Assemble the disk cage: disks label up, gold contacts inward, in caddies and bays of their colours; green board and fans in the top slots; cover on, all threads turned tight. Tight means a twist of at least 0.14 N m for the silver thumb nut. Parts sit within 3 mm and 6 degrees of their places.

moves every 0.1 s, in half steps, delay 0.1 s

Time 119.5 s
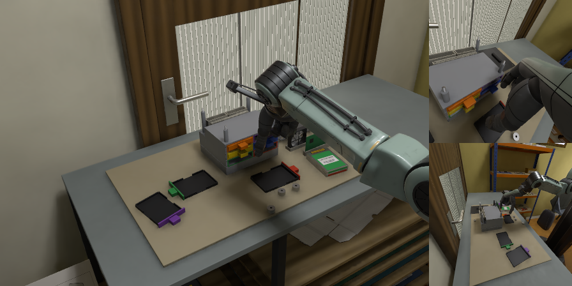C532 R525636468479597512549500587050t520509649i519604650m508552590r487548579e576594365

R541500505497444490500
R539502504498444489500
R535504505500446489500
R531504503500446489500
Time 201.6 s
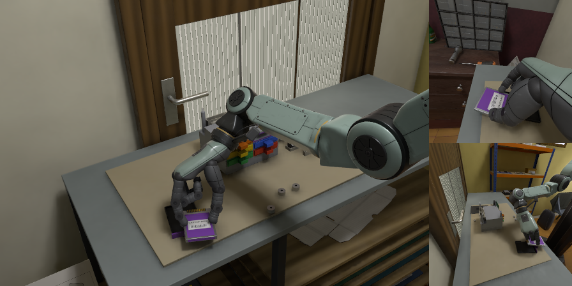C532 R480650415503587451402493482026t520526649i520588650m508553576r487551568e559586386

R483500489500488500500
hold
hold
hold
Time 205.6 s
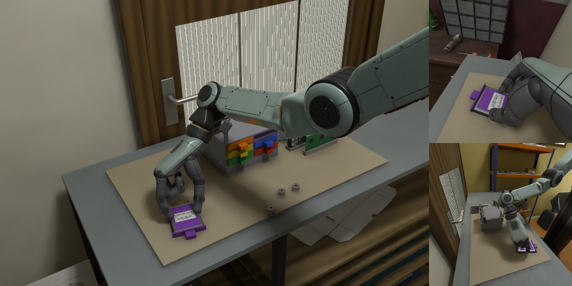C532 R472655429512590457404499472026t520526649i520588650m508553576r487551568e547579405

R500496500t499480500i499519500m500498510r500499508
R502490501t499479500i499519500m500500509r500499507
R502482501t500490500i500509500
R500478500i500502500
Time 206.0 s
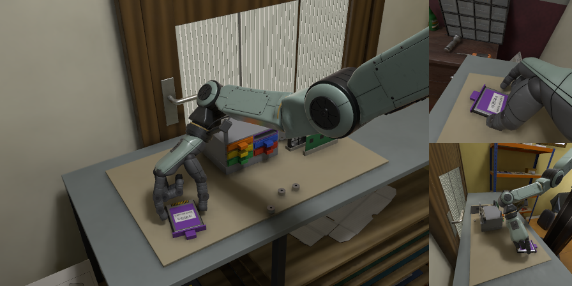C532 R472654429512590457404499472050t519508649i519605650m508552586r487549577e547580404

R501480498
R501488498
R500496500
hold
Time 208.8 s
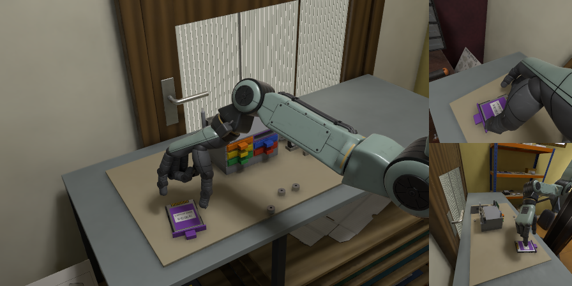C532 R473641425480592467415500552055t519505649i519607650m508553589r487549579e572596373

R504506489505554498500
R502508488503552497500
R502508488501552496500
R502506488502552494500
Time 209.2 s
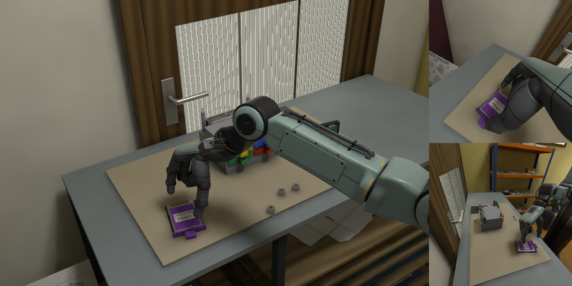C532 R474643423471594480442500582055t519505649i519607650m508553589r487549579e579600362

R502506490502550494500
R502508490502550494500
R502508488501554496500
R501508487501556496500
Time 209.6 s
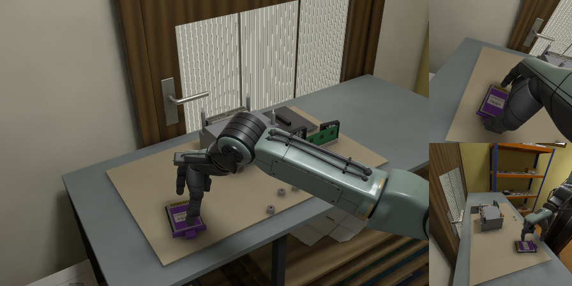C532 R474644422469595493478500598055t519505649i519607650m508553589r487549579e579601358

R500508489500560494500
R500508489498564493500
R499510487498566493500
R499512487497568492500
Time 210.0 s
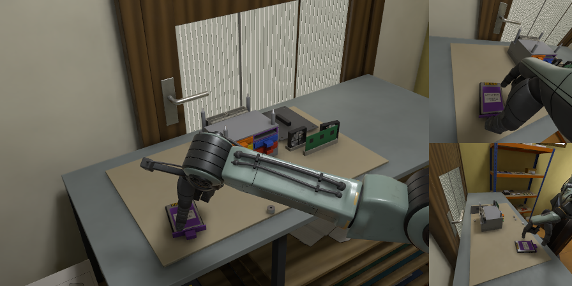C532 R475646420472596507525500597055t519505649i519607650m508553589r487549579e571599357

R501510487495568492500
R500510489495566492500
R500512489494566493500
R500512489493566495500
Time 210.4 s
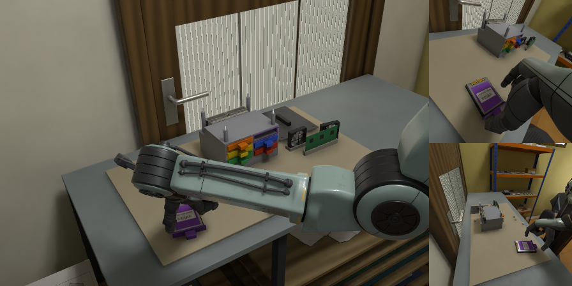C532 R475648418482597517569500573055t519505649i519607650m508553589r487549579e553592360

R499510491493562495500
R501508492493556495500
R502506494494542498500
R501502496494526498500
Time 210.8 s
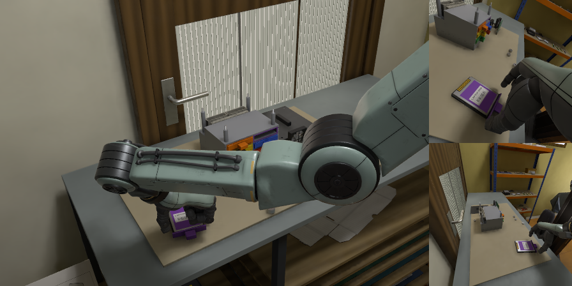C532 R476650416493598520593500536055t519505649i519607650m508553589r487549579e535581365

R503500499496512499500
hold
hold
hold
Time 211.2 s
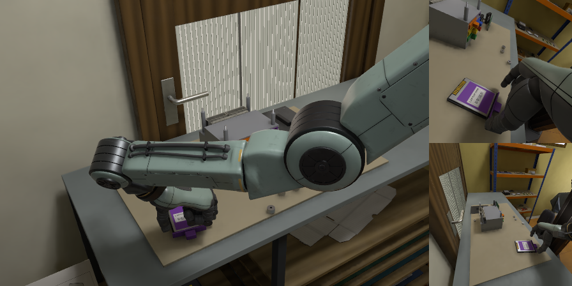C532 R476651415495598519596500528055t519505649i519607650m508553589r487549579e531576368

R500514500
R500528500
R500530500
R498526499
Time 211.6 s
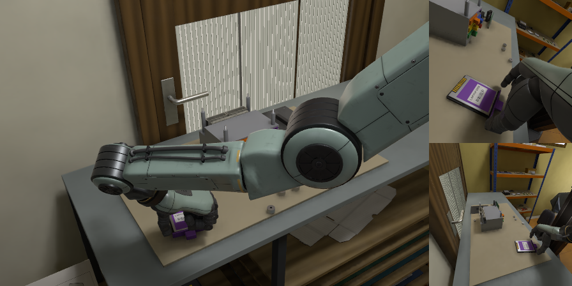C532 R476655415495598519596500528055t519505649i519607650m508553589r487549579e530575368

R500516500
hold
hold
hold
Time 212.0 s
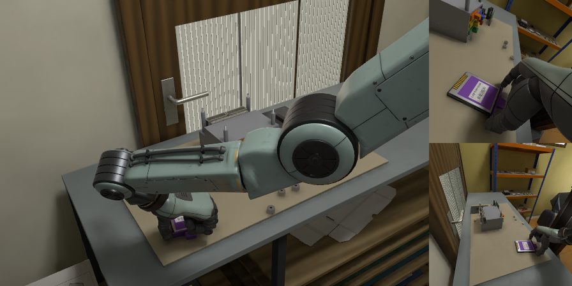C532 R476657415494598519596500529055t519505649i519607650m508553589r487549579e528574368

Rt500503500i500496500
Rt501515500i501485500m500500497r500500498
Rt502528498i503472498m500500496r500500496
Rt502537495i503465495
Rt502535495i503468495m500500496r500500496
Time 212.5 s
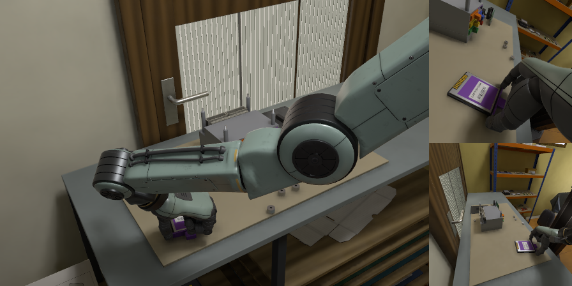C532 R476657415494598518596500529047t520510649i520600650m508553587r487549578e528574368

Rt502537494i503466494m500500496r500500497
Rr500500497
Rm500500496r500501497
Rm500500496r500501497
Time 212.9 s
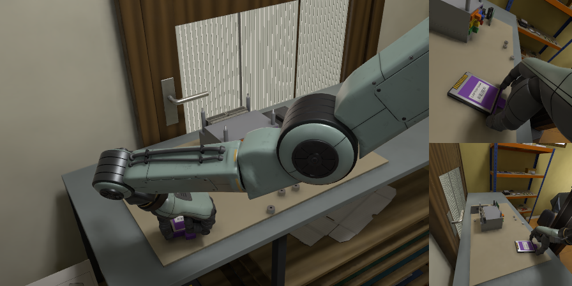C532 R476657415494598518596501529046t519511649i519599650m508553582r487549573e528574368

Rm499496502
Rm500501507r500500498
Rm500501507
Rm500501508
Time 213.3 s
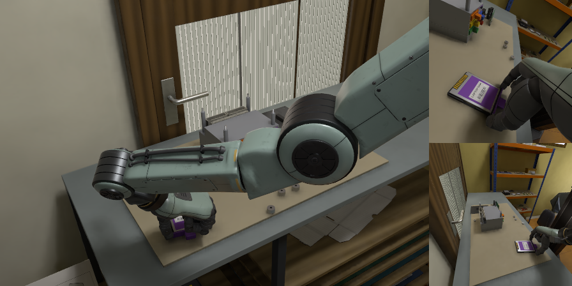C532 R476657415494598518596500529045t519511649i519599650m507550583r487550570e528574368

Rm499502508
Rm499502508
Rm499503508
Rm500503508
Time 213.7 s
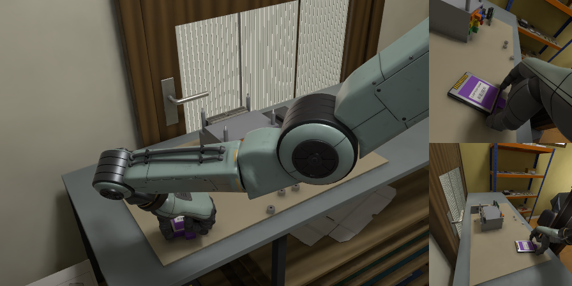C532 R476657415494598518596500529046t519511649i519599650m507553593r487550569e528574368

Rm500504508
Rm500504508
Rm500505508
Rm500505508
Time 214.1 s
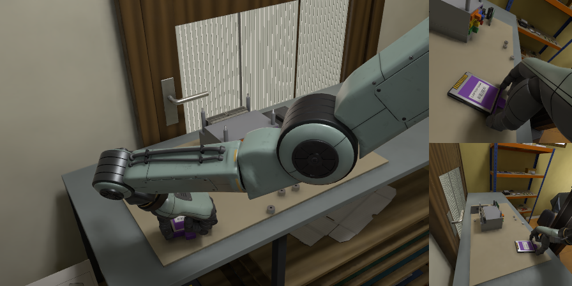C532 R476657415494598518596500529048t519511649i520599650m507557602r487550569e528574368

hold
Rm500493500
Rm500497502
Rm499504506
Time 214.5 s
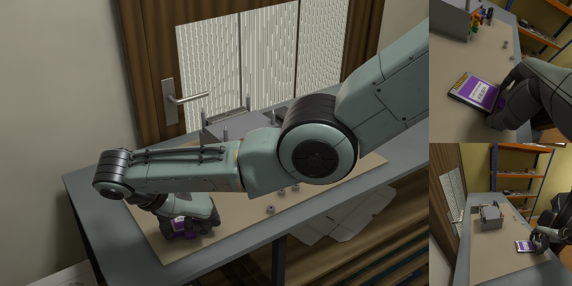C532 R476657415494598518596500529050t519511649i519599650m507560610r487550569e528574368

Rm499506508
Rm499506507
Rm500502505
Rm500502505
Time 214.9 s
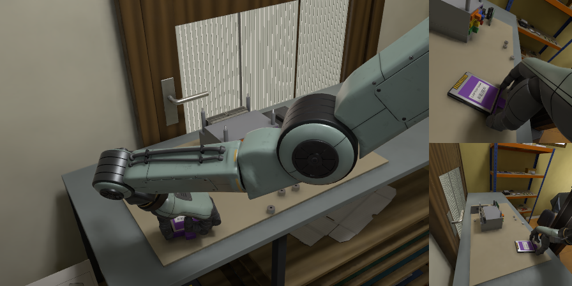C532 R476657415494598518596500529051t519511649i519599650m506562617r487550569e528574368

Rm500501504
hold
hold
Rm500493501
hold
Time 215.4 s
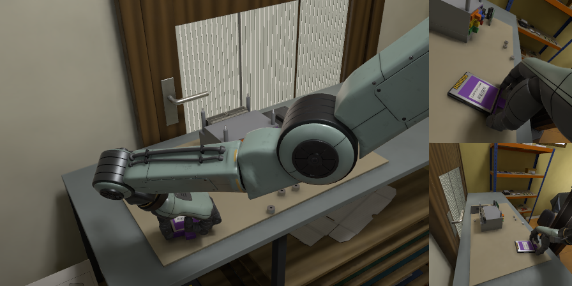C532 R476657415494598518596500529052t519511649i519599650m506564622r487550569e528574368

Rm501493501
Rm501493500
Rm501493500
Rm501493500
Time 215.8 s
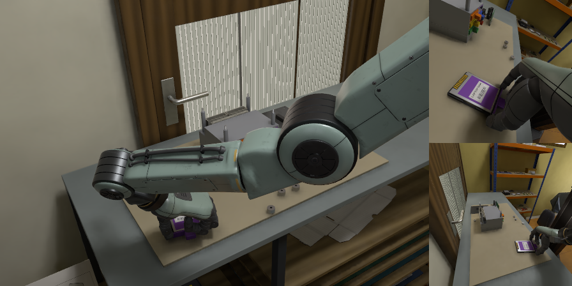C532 R476657415494598518596500529048t519511649i519599650m507556624r487550569e528574368

hold
hold
hold
Rm499500504
hold
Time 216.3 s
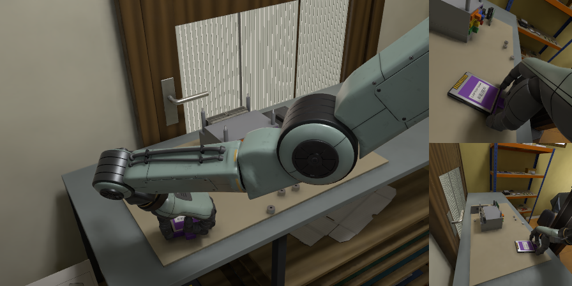C532 R476657415494598518596500529044t519511649i519599650m508549624r487550569e528574368

Rm499500504
Rm500501504
Rm500501504
Rm500502504
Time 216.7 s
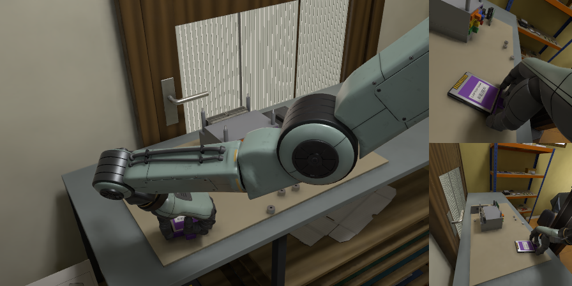C532 R476657415494598518596500529044t519511649i519599650m507549629r487550569e528574368

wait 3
Rm500502504
hold
Rm500502504
Rm500502503
hold
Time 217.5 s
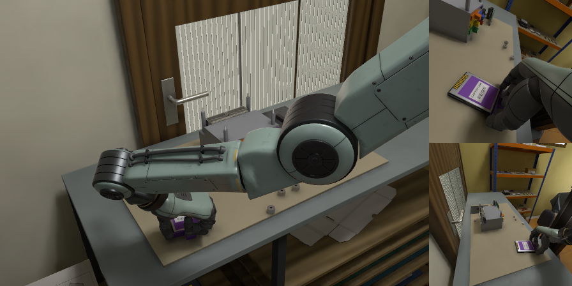C532 R476657415494598518596500529046t519511649i519600650m506553637r487550569e528574368

Rm500502503
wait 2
Rm499503503
Rm499504505
Rm499505505
Rm499506505
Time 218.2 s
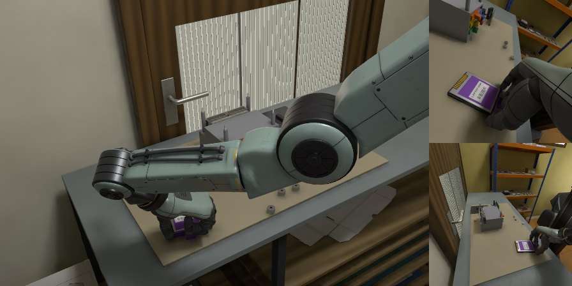C532 R476657416494598518596500529046t519511649i519599650m506553638r487550569e528574368

R503502499500500500500m499507506
R503488499
R507472503
R522466515m500500499
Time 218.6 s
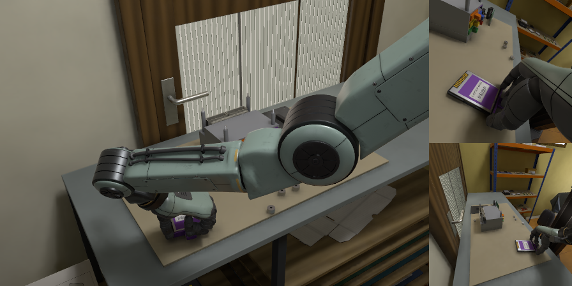C532 R476656415494598518596500529046t519512649i519600650m506554640r487550569e529575368

R541472527500498500500m501499497
R565482542500494500500
R584488554501494498500m500500498
R597488555499494497500m500501501
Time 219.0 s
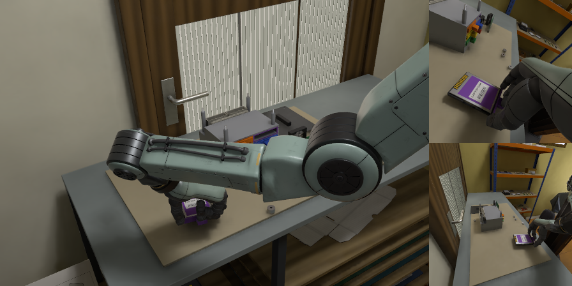C532 R484650421494598517595501531046t519512649i520600650m507553637r487550569e540583368

R600484551500492500500m499503503
R602478546500492500500
R604474540501492498500
R604466536501490498500
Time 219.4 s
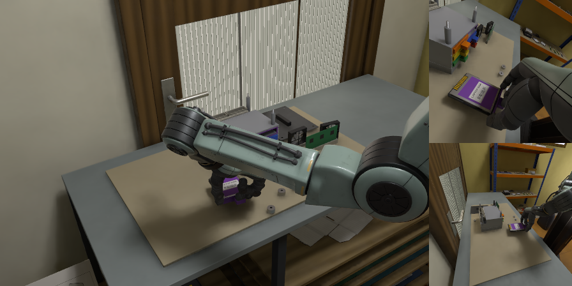C532 R506646432493599515593501536045t519512649i519600650m506553637r487550569e559593368

R603462533499490497500
R591466542500490496500
R578474554501490496500
R558484565501490498500
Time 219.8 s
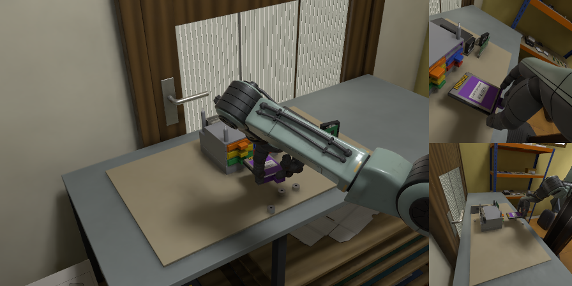C532 R528639440493599513590501543046t519512649i519600650m506553637r487550569e574599365

R542492570499492497500
R524498559501494498500
R513502544501496498500
R504502523
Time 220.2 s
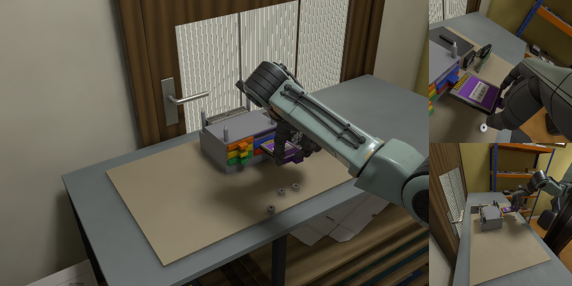C532 R539636454493599512587501549046t519512649i519600650m506553637r487550569e577599368

R499500508
hold
R498498499502500501500
hold
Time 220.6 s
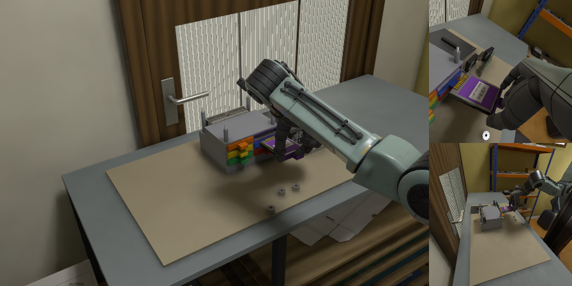C532 R539637457493599512587500550046t519512649i519600650m506553637r487550569e576598370

R500500500502500501500
R499500502506498502500
R497500503507498505500
R497500503508500507500
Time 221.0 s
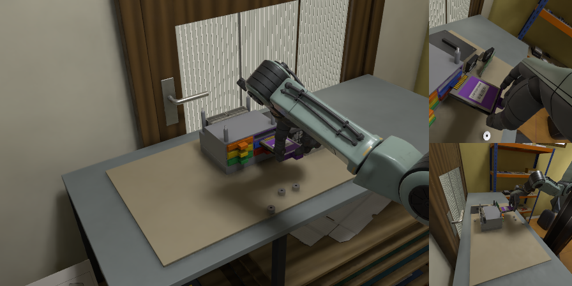C532 R539637457493599514586500550046t519512649i519600650m506553637r487550569e577598369

R497500503509500505500
R499500504507500505500
hold
R500500500500500500500
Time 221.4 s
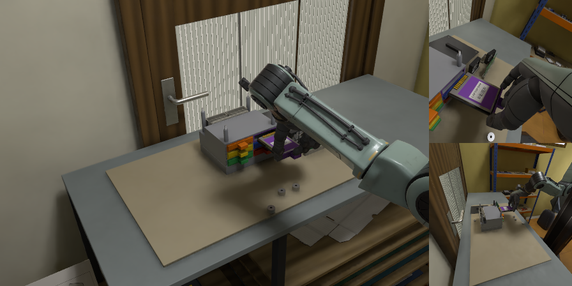C532 R538637458488598519586500551046t519512649i519600650m506553637r487550569e578599367

hold
hold
R498498506
R494500510
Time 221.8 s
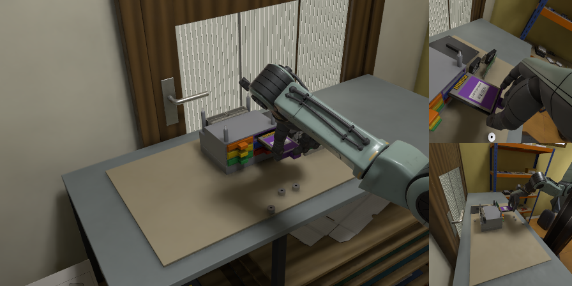C532 R538637458488598519586500551046t519512649i519600650m506553637r487550569e578599367

R493502512
R493502512
R494502510500500500500
R494500510
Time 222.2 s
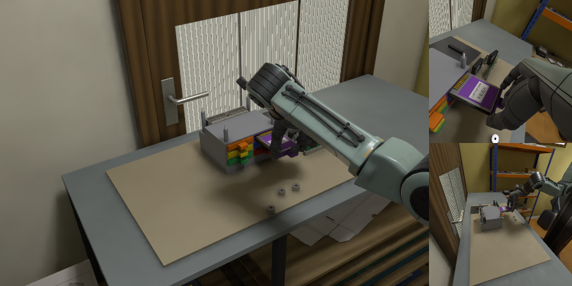C532 R537637461489598519586500550046t519512649i519600650m506553637r487550569e577598369

hold
hold
hold
R493498512500500500500
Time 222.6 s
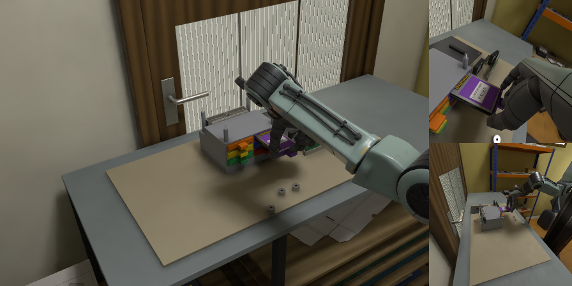C532 R536637462489598518586500550046t518512649i519600650m506554638r487550569e576598370

R488498521
R486498525500500500500
R484498526
R483498528500500500500
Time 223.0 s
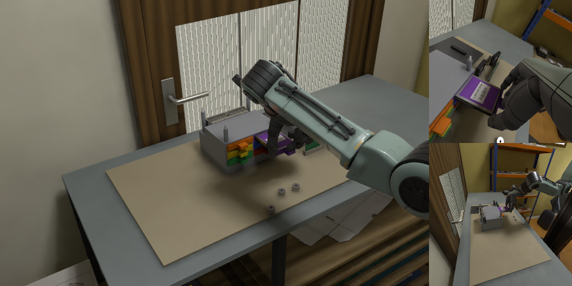C532 R535637464489598517587501550046t516512649i518600650m506554638r487550569e574597373

R483498528
R484498526500498500500
R484498524
R489498517500500500500
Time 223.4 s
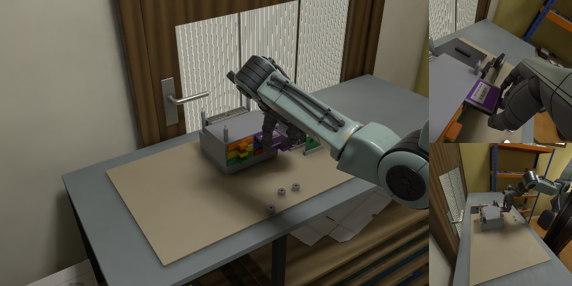C532 R532637469490598516587501550046t516512649i518600650m506554638r487550569e570595377

hold
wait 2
R497500503t503518499i503482499m500500501
R497502503t499500500i500499500m500501500
Rt500499500i500501500m500501500
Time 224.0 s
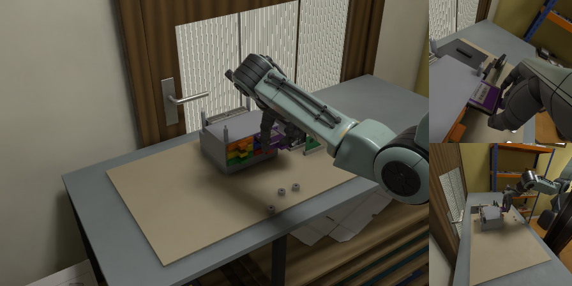C532 R532637470490598516587501550047t516512649i518601650m506554638r487550569e569594378

R497502501502500501500m500501500
R505504491509500504500t501500500i501500500m500499500
R512506479516498508500t501499500m500498497r500500501
R516508474518498509500t503495500i501504500m502492472r500499505
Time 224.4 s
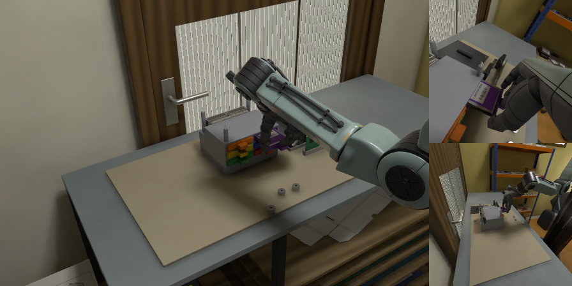C532 R532638469488597520587500550050t516510649i518603650m506554638r487550569e570595377

R516506476518500509500t503494500i501508500m503495460r500499507
R509504487t503496500i501507500m502499465r500499507
Rt501499500i500502500m499504481r500500505
R497502501500500500500t501501500i500498500m499502494r500500503
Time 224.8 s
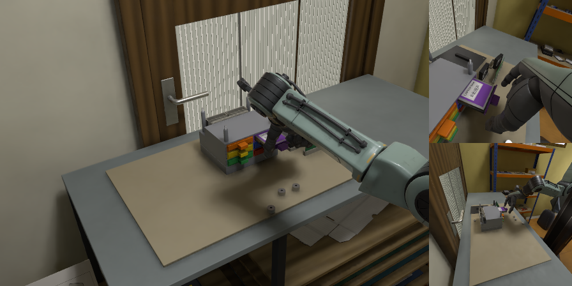C532 R535639465483594530586500550056t519505649i519610650m509549598r487548577e578599368

Ri500497500m499502496r500500502
Ri500499500m500502496
R502498501t500504500i500496500m500502496r500500501
Rt500507500i500493500
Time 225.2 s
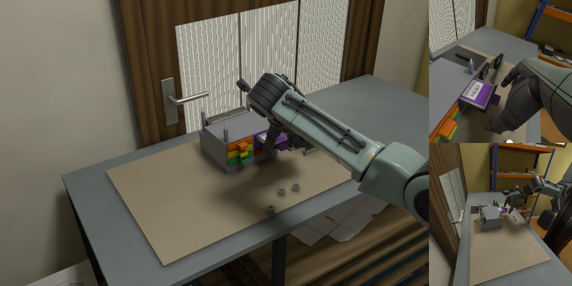C532 R534639466483594530586500550055t519506649i519607650m508552591r487548579e578599368

R499500502t500510500i500490500
Rt500510500i500489500
R497500501t500510500i500489500
R499500502t500498500i500499500
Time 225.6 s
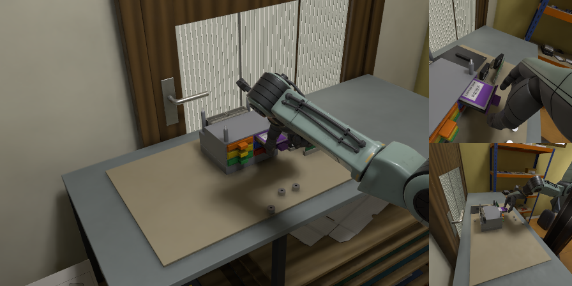C532 R534639466483594530587500550039t519516649i519596650m508553590r487548580e578599368

R499500504t500507499i501492499m500500498r500500499
R497500507t500499500i500498500m500501500r500500501
R490498515t500504500i500495500m500500501r500500501
R486498525i500499500m500500501r500500501
